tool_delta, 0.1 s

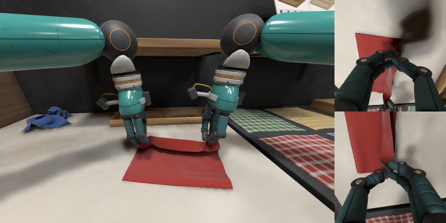R 119 182 261, -10 99 3, 3 -2 100, 0, tips 0 -8 145, 12 4 147, -12 2 146. L -70 191 262, 11 99 3, 2 -3 100, 0, tips 0 11 145, 12 0 146, -12 -1 146. Base. Head -5 22. Camera 250, 0 38 93, 100 0 0

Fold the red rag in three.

R500515502488500499500t500526485i500480489m500481489 L500512501489500501501t500476487i500518490m500519489 B500500500
